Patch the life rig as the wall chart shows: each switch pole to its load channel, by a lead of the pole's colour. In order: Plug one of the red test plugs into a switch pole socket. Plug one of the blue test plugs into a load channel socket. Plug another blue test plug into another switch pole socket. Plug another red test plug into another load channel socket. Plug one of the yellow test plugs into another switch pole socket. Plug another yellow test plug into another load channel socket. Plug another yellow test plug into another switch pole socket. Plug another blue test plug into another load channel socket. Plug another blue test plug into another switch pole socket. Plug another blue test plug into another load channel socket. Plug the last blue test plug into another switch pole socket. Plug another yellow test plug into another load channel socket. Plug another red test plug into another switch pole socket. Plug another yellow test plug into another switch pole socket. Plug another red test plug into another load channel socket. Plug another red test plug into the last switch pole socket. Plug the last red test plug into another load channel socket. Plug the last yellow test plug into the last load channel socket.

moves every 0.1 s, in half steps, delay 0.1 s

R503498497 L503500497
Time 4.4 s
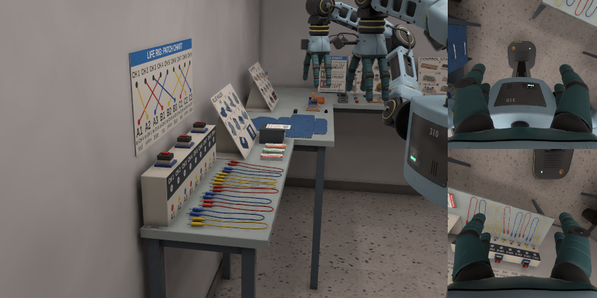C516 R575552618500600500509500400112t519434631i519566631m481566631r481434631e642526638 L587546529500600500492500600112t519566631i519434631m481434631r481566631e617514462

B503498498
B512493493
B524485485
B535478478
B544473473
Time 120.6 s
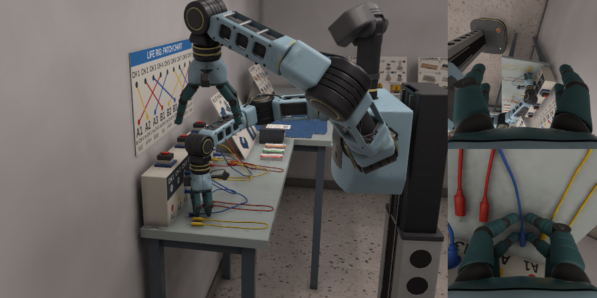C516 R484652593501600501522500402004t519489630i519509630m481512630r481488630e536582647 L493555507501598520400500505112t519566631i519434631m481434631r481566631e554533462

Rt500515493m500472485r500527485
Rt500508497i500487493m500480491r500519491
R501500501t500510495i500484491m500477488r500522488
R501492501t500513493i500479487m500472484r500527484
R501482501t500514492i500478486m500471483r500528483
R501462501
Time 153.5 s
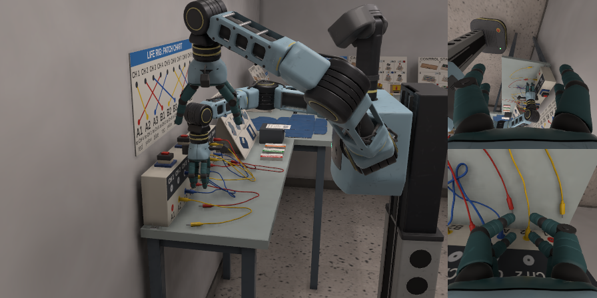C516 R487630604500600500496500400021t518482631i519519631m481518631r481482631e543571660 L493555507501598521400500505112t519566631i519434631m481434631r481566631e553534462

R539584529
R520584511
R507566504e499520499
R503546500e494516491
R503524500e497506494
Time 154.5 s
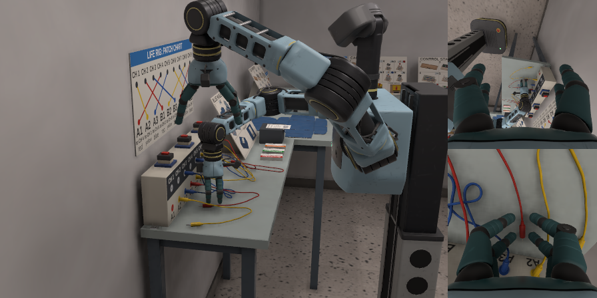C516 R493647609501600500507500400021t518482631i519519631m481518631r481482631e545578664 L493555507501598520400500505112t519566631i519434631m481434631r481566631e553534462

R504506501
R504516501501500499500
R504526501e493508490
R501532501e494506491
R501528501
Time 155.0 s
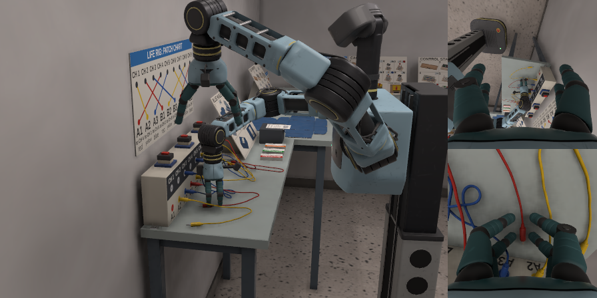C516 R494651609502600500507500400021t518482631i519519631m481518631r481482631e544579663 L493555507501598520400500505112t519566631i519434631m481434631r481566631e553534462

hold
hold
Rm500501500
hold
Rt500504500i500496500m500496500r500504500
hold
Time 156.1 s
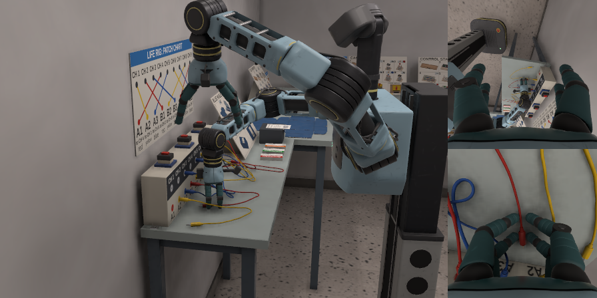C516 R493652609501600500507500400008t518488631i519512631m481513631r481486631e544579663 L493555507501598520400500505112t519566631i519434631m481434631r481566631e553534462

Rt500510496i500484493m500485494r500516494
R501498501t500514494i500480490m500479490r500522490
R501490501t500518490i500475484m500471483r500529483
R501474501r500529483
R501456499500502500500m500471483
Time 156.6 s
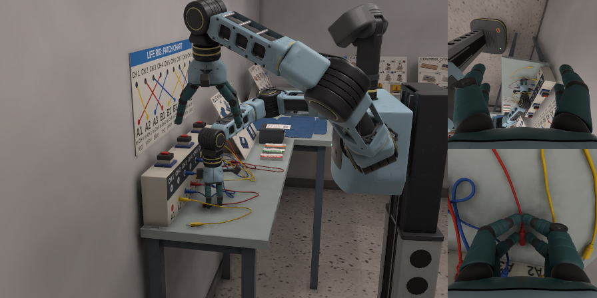C516 R493651609502600500507500400000t519492629i519505629m481511630r481489630e544579663 L493556508501598520400500505112t519566631i519434631m481434631r481566631e553534462

R497436491500510500500
R489420477500520500500
R475412460500528500500
R464412446501532501500
R458420443500532503500
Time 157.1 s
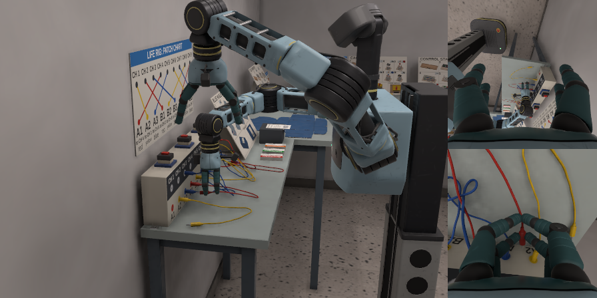C516 R491638605501600500495500400000t519492629i519505629m481511630r481489630e543575661 L493555508501598520400500505112t519566631i519434631m481434631r481566631e553534462

R458434449500528503500
R465452464500520503500e476478450
R470472481500512503500e485486465
R479486496e489488474
R489494500e493496484
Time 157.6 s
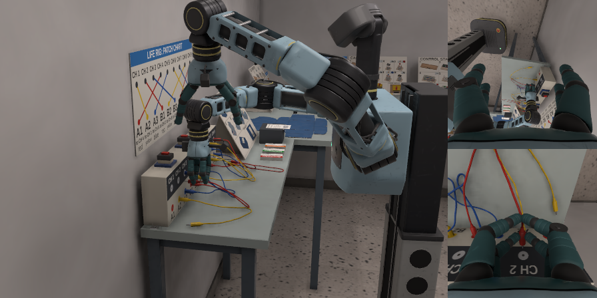C516 R482627596500600500479500402000t518493629i519505629m481511630r481489630e537569650 L493555507501598520400500505112t519566631i519434631m481434631r481566631e553534462

R496498501500502500500
hold
R501498501500500500500
hold
R504500501
R504500501
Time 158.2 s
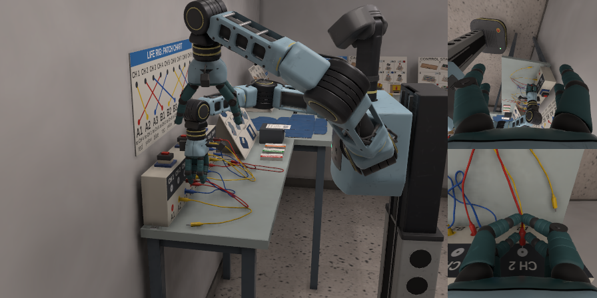C516 R481626597500600500479500402000t518493629i519505629m481511630r481489630e537569649 L493555507501598520400500505112t519566631i519434631m481434631r481566631e553534462

hold
hold
R496498504
R489498506
R484498507
R483498506499500501500
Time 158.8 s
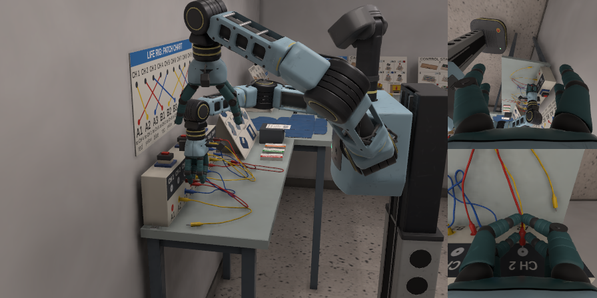C516 R480626597500600500479500402000t518493629i519505629m481511630r481489630e537569648 L493555507501598520400500505112t519566631i519434631m481434631r481566631e553534462

R484500504
R486500506
R486500506
R483500506
R482502507
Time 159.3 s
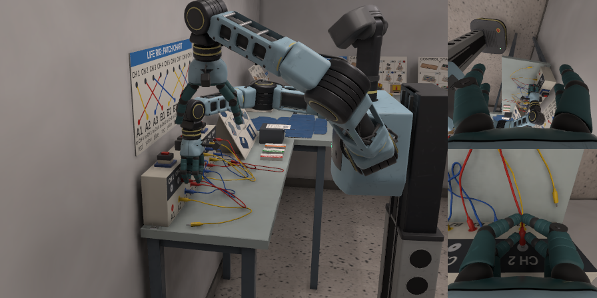C516 R477626598500600500479500402000t518493629i519505629m481511630r481489630e536570647 L494555507501598520400500505112t519566631i519434631m481434631r481566631e553534462

R482502507
R484502507
R484502507
hold
hold
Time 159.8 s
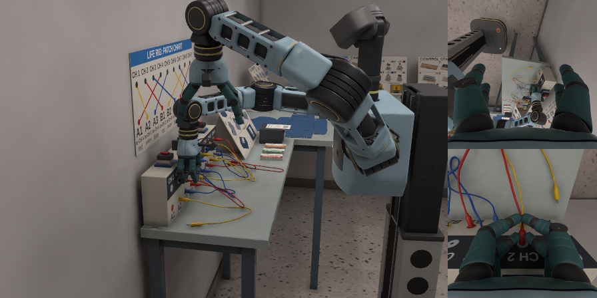C516 R475626598501600500479500402000t519493629i519505629m481511630r481489630e535571645 L494555507501598520400500505112t519566631i519434631m481434631r481566631e553534462

hold
hold
R497500503t500516491i500477485m500472483
R501500501500500500500t500510495i500484491m500479489r500521489
Rt500498499i500500499m500495497r500505497
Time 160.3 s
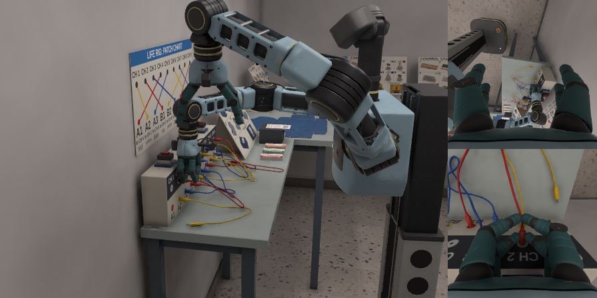C516 R475626598500600500479500402000t518492629i519506629m481511630r481489630e535570645 L494555507501598520400500505112t519566631i519434631m481434631r481566631e553534462

R501500501t500490502i500512502m500506501r500494501
Rt500489502i500514503m500508501r500493501
Rt500491502i500513502m500508501r500493501
Rt500497501i500506501m500504501
R507494501i500501500m500501500r500498500
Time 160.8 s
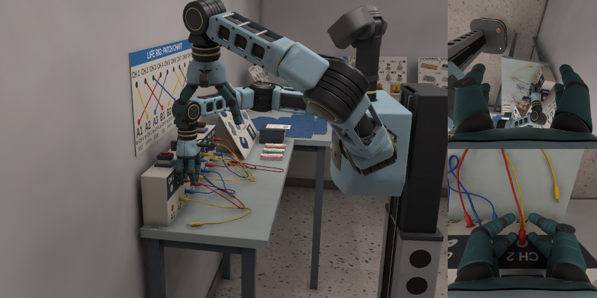C516 R475627598501600500479500402022t518481631i519519631m481519631r481481631e535570645 L493556507501598520400500505112t519566631i519434631m481434631r481566631e553534462

R513482507
R518470519t500506500i500495500m500495500r500505500
R529468547500502500500
R539474580500504500500t500506499i500495500m500495500r500505500e536484574
R547484611499506499500t500506500i500495500m500495500r500505500
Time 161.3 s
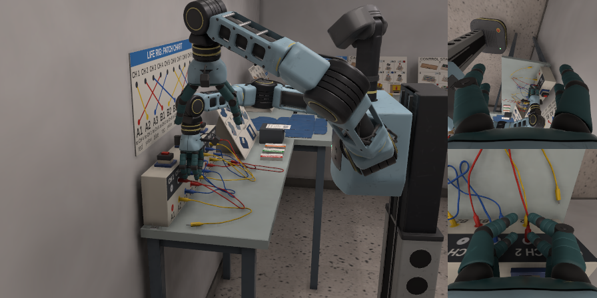C516 R478622604500600500478500402012t518487631i519515631m481515631r481485631e539568652 L493556507501598520400500505112t519566631i519434631m481434631r481566631e553534462

R551492632499508499500t500506500i500495500m500495500r500505500
R554496643500508497500t500505500i500495500m500495500r500505500
R554500646500508497500t500505500i500495500m500495500r500505500
R554500646500506497500i500495500m500495500r500505500e584502586
R554500646500506497500i500495500m500495500r500505500
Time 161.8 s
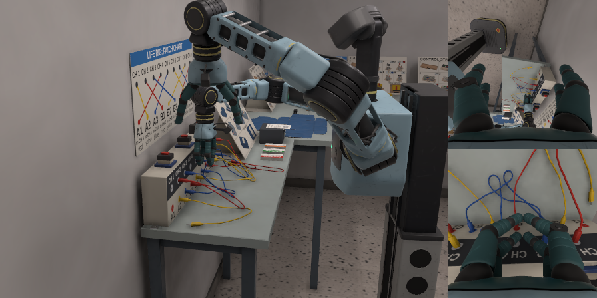C516 R489621632500600499473499404000t518494632i519508631m481508631r481492631e554569673 L493555508501598520400500505112t519566631i519434631m481434631r481566631e553535462

R555500648501508499500t500504498i500495498m500495498r500504498
R555500648501508499500t500505497i500494497m500494497r500505497
R555500648501508499500t500505498r500505498
R554500646501508499500m500495498r500505498
R554500646
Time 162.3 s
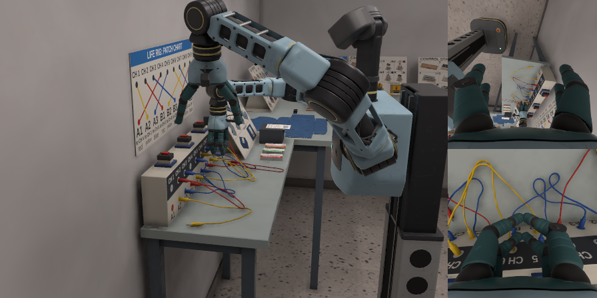C516 R500621662500600499469499405000t518495631i519508631m481506631r481493631e573571686 L493555508501598520400500505112t519566631i519434631m481434631r481566631e553535462

R554500646501506499500i500494498
R554498646501508499500e565504520
R554500646501508499500t500503498
R555500648501508499500
R555510645501508499500i500495497
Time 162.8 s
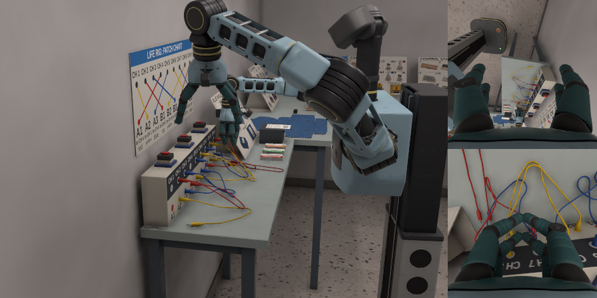C516 R509621688501600499464499407000t518495631i519508631m481506631r481493631e584572690 L493555508501598520400500505112t519566631i519434631m481434631r481566631e553534462

R550536631
R543568612501506499500m500496498
R530596577t500503499i500495498
R518612544t500502499r500504498
R508608517t500498499i500500499m500500499r500500499
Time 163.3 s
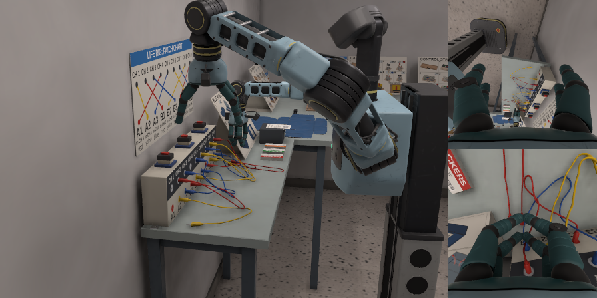C516 R518635712502600498461499408000t518495631i519508631m481506631r481493631e590576691 L493555508501598520400500505112t519566631i519434631m481434631r481566631e553534462

R503592503t500495500i500502500m500503500r500497500
R497562494t500489500i500509500m500510500r500491500
R493536490t500492501i500507501m500508501r500493501
R493516490t500491500i500509500m500511500r500491500
R496506493t500495500m500509500
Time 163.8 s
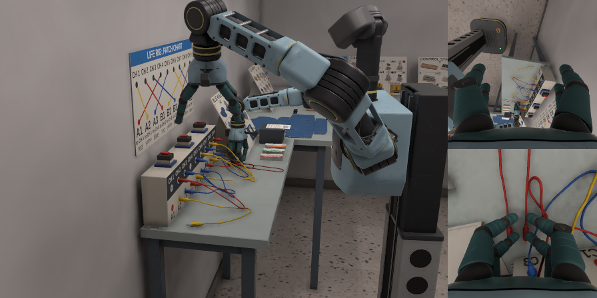C516 R517648712502600499460499408015t518484631i519515631m481515631r481485631e588578691 L493555508501598520400500505112t519566631i519434631m481434631r481566631e553534462

Rt500497500i500503500m500508500
hold
hold
hold
Rm500501500
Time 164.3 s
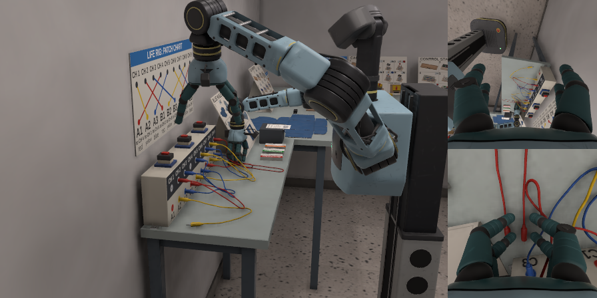C516 R517648712501600499460499408022t518481631i519519631m481522631r481481631e588578691 L493555508501598520400500505112t519566631i519434631m481434631r481566631e553534462

R500498497m500500501
R501498496m500499500
hold
Rm500499500
Rm500499500
Rm500499500
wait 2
R500504497501500499500
R499510496
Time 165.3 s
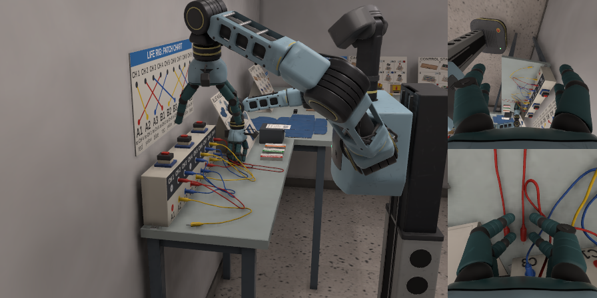C516 R517648711501600499460499408022t518481631i519519631m481519631r481481631e588578691 L493555508501598520400500505112t519566631i519434631m481434631r481566631e553534462

R500520494m500499501
R501526496
R501522496
R501512499501498501500t500505500i500495500m500494500r500504500
R501504499
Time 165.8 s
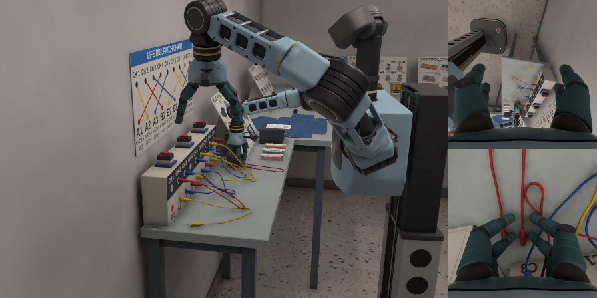C516 R516652711502600499460500408021t518481631i519518631m481516631r481481631e587579690 L493555508501598520400500505112t519566631i519434631m481434631r481566631e553534462

Rt500505500i500495500r500504500
Rt500504500i500496500r500504500
Rt500501500i500499500m500499500r500501500
Rt500505498i500492497m500491497r500508497
R503502500t500510496i500485493m500483493r500516494
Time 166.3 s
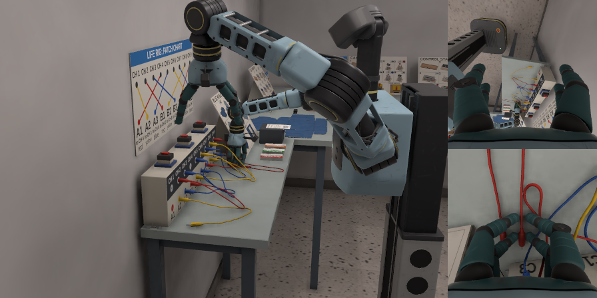C516 R516652711501600500461500408009t518488631i519512631m481513631r481485631e587579690 L493555507501598520400500505112t519566631i519434631m481434631r481566631e553534462

R503492500t500515493i500477488m500475487r500524488
R503480500t500516492i500476486m500471483r500529484
R503462500t500516491i500477485m500470482r500529483
R501444499
R501418499i500478486r500529483
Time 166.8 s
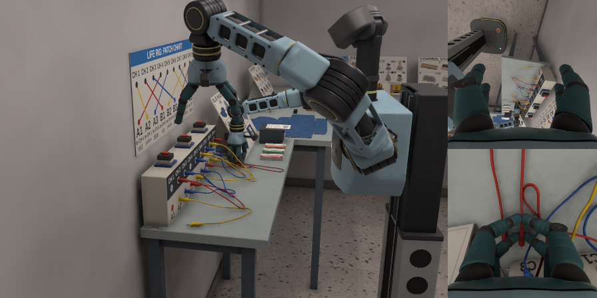C516 R516649711501600500461500408000t518493629i519505628m481509630r481488630e588578691 L493555508501598520400500505112t519566631i519434631m481434631r481566631e553534462

R500394497e504476501 Le499500501
R500370497
R501356499501500501500
R501348501503498506500
R503348506506496511500
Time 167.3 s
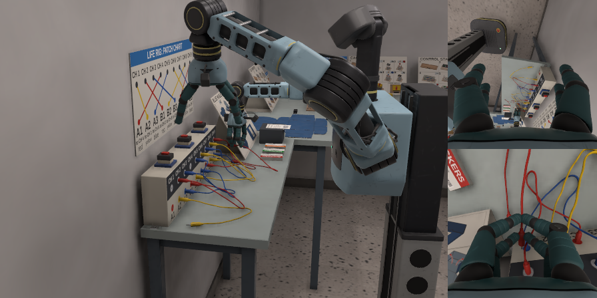C516 R516625711500600500461500408000t518493629i519505628m481509630r481488630e590574691 L493555508501598520400500505112t519566631i519434631m481434631r481566631e553534462

R503348509507494518500
R504350510508492523500
R503352511510492524500
R504352513510490527500
R503354514510492527500
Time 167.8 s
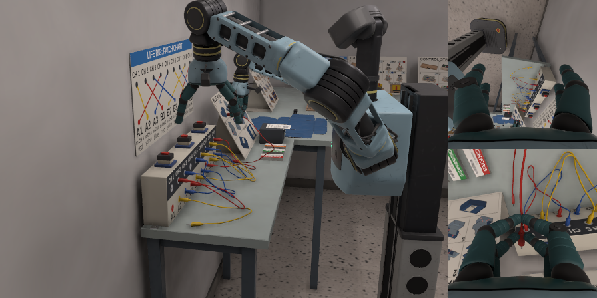C516 R516595713486599505465500406000t518493629i519504628m481509630r481488630e592569691 L493555508501598520400500505112t519566631i519434631m481434631r481566631e553534462

R503352514511490528500e486464494
R501352513511492528500e480458491
R501352513510492530500e477454488
R501352513508492528500t500515492e475446483
R501354513508490528500
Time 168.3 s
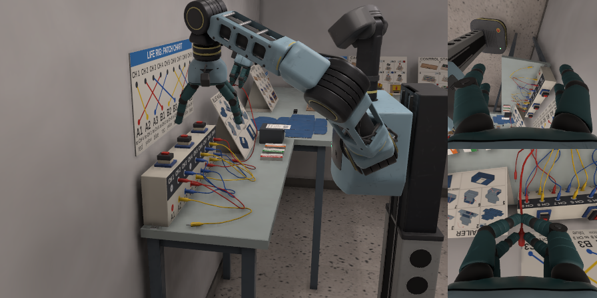C516 R516565717466594510471500404000t518493629i519504628m481509630r481488630e588561689 L493555508501598520400500505112t519566631i519434631m481434631r481566631e553534462

R501360513510492527500
R503372511508492526500
R503390509508494523500
R501410507507496518500
R501432504506498514500
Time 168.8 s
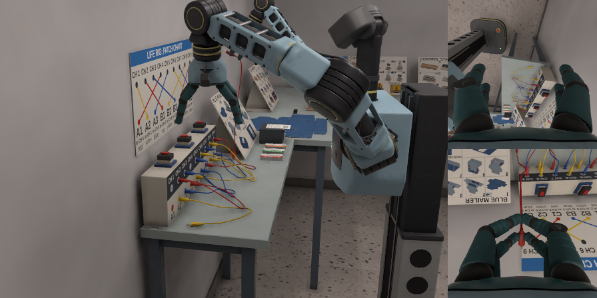C516 R516539720450586511477500403000t518494629i519504628m481509630r481488630e583549684 L493555508501598520400500505112t519566631i519434631m481434631r481566631e553534462

R500452503504498510500
R501472501
hold
hold
hold
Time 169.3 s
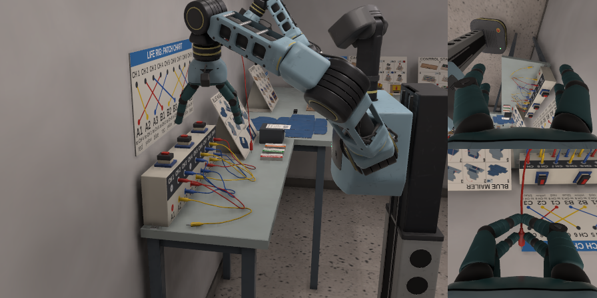C516 R515531720445583512478500402000t518494629i519504628m481509630r481488630e581545681 L493555508501598520400500505112t519566631i519434631m481434631r481566631e553534462

hold
hold
hold
hold
hold
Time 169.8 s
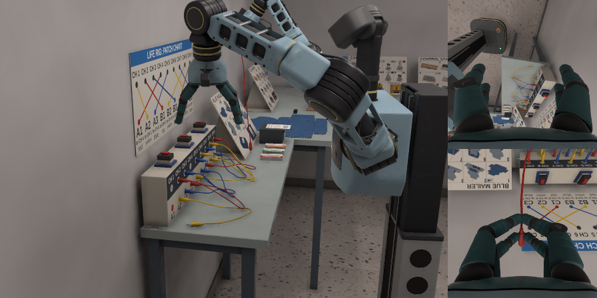C516 R515531721445583513478500402000t518494629i519504628m481509630r481488630e581545681 L493555508501598520400500505112t519566631i519434631m481434631r481566631e553534462

R503498497
hold
hold
hold
hold
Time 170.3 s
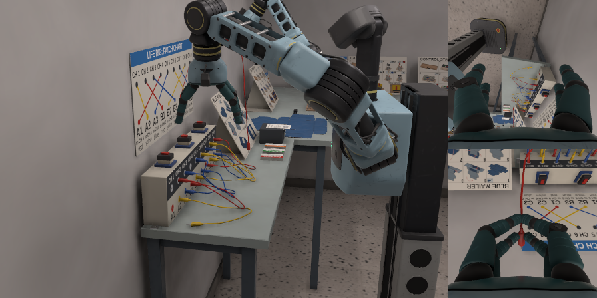C516 R515531720445583513478500402000t518494629i519504628m481509630r481488630e581545681 L493555508501598520400500505112t519566631i519434631m481434631r481566631e553534462

hold
hold
hold
hold
hold
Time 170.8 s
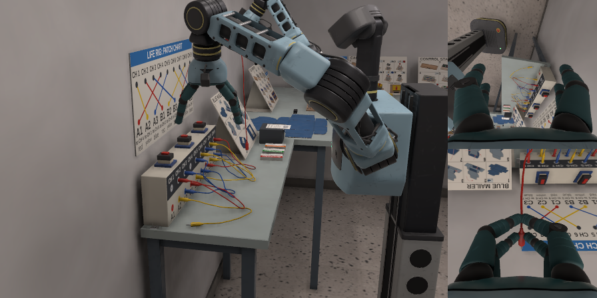C516 R515531720445583513478500402000t518494629i519504628m481509630r481488630e581545681 L493555508501598520400500505112t519566631i519434631m481434631r481566631e553534462

hold
hold
hold
hold
hold
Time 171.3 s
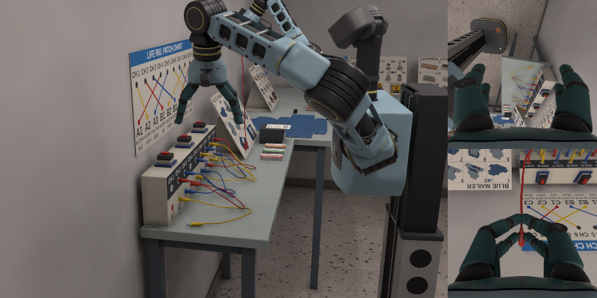C516 R515531720445583513478500402000t518494629i519504628m481509630r481488630e581545681 L493555508501598520400500505112t519566631i519434631m481434631r481566631e553534462

hold
hold
hold
hold
hold
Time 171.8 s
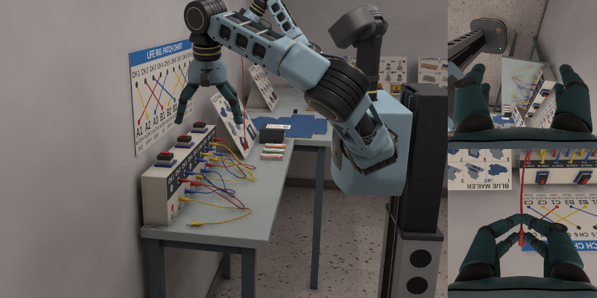C516 R515531720445583513478500402000t518494629i519504628m481509630r481488630e581545681 L493555508501598520400500505112t519566631i519434631m481434631r481566631e553534462

hold
hold
hold
hold
hold
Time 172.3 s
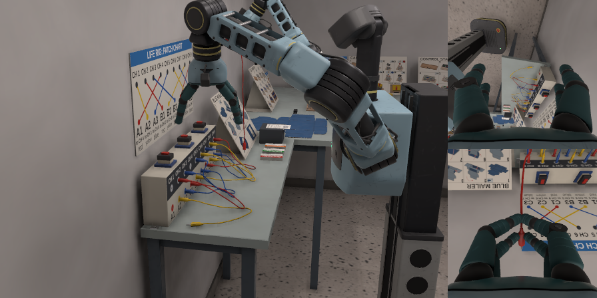C516 R515531720445583513478500402000t518494629i519504628m481509630r481488630e581545681 L493555508501598520400500505112t519566631i519434631m481434631r481566631e553534462

hold
hold
hold
hold
hold
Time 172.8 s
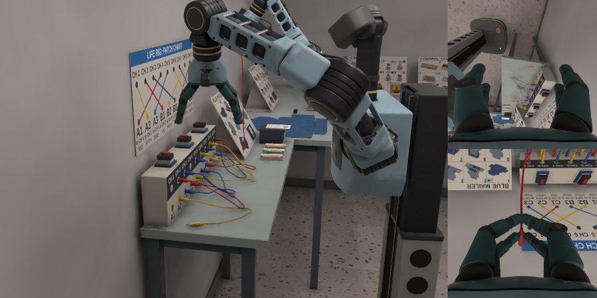C516 R515531720445583513478500402000t518494629i519504628m481509630r481488630e581545681 L493555508501598520400500505112t519566631i519434631m481434631r481566631e553534462

hold
R501498496
R503498494
R503498486
R504498476
R505498459
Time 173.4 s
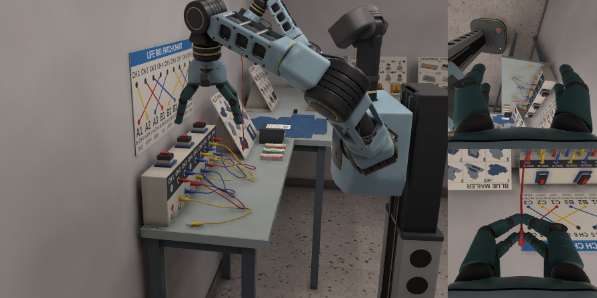C516 R515531719445583513478501402000t518494629i519504628m481509630r481488630e582546682 L493555508501598520400500505112t519566631i519434631m481434631r481566631e553534462

R505498442
R506498418
R509498398e520520514
R512498373497498500500e525514512
R513500359e524504507
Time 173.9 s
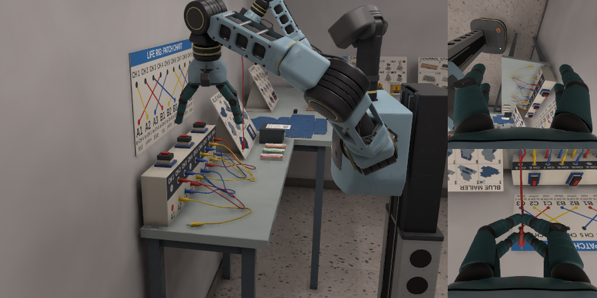C516 R516531705445582514478501403000t518494629i519504628m481509630r481488630e585550685 L493555508501598520400500505112t519566631i519434631m481434631r481566631e553534462

R513500364e517496503
R511500380e510492499
R511500397e501488496
R508500405e496486493
R508500408e494484491
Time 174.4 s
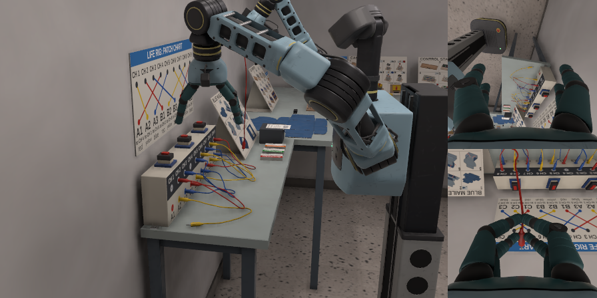C516 R518531680445582513478501402000t518494629i519504628m481509630r481488630e588549685 L493555508501598520400500505112t519566631i519434631m481434631r481566631e553534462

R509500407
R508498405
R509498401
R510498384
R511498366e480456472
